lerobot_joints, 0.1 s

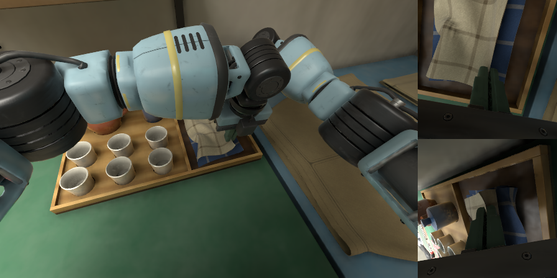R joints 112 7 -60 28 103 -76 6, 725 -50 828, 6 72 -69, 14 -69 -71, 2. L joints 128 -6 -94 74 82 -91 91, 539 -85 834, 21 12 -97, 20 -98 -8, 2. Torso joints 295. Base. Head -5 49. Camera 225 -6 1192, 65 -5 -76, -8 -100 0
{"right_j1.pos": 112.3, "right_j2.pos": 6.7, "right_j3.pos": -59.6, "right_j4.pos": 27.6, "right_j5.pos": 102.6, "right_j6.pos": -76.1, "right_j7.pos": 5.6, "right_grip.pos": 2, "left_j1.pos": 128.3, "left_j2.pos": -6.2, "left_j3.pos": -94.3, "left_j4.pos": 73.6, "left_j5.pos": 81.9, "left_j6.pos": -91.2, "left_j7.pos": 90.6, "left_grip.pos": 2, "t1.pos": 294.6, "forward.pos": 0.0, "left.pos": 0.0, "turn_left.pos": 0.0, "pan.pos": -4.6, "tilt.pos": 49.3}

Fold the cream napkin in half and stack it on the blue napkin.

{"right_j1.pos": 112.2, "right_j2.pos": 5.9, "right_j3.pos": -59.2, "right_j4.pos": 23.4, "right_j5.pos": 102.8, "right_j6.pos": -76.7, "right_j7.pos": 2.0, "right_grip.pos": 3, "left_j1.pos": 127.1, "left_j2.pos": -8.9, "left_j3.pos": -94.8, "left_j4.pos": 69.2, "left_j5.pos": 82.0, "left_j6.pos": -90.9, "left_j7.pos": 88.8, "left_grip.pos": 3, "t1.pos": 296.3, "forward.pos": -0.1, "left.pos": 0.0, "turn_left.pos": 0.0, "pan.pos": -4.6, "tilt.pos": 49.2}
